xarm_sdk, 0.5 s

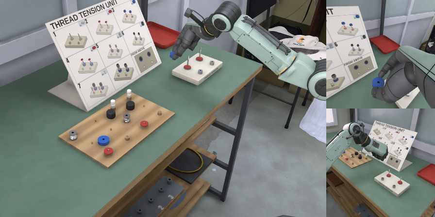R 666 95 132, 40 31 -86, 61 -79 -1, 17, tips 20 31 149, 20 81 150, 8 53 85, -13 49 75. Camera 4 1029 721, 48 -64 -59, -77 -63 6
arm.set_servo_cartesian([665.7, 94.9, 131.8, -179.6, -30.6, 37.5])
arm.set_gripper_position(123)
arm.move_thumb(20.1, 31.2, 148.7)
arm.move_index(20.1, 81.0, 149.8)
arm.move_middle(8.5, 52.9, 84.8)
arm.move_ring(-13.4, 48.6, 75.1)

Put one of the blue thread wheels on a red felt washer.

arm.set_servo_cartesian([666.4, 9.1, 114.0, -180.1, -30.0, 21.6])
arm.set_gripper_position(98)
arm.move_thumb(20.4, 33.7, 148.4)
arm.move_index(20.4, 79.6, 149.2)
arm.move_middle(8.3, 52.8, 85.5)
arm.move_ring(-13.4, 48.7, 75.5)
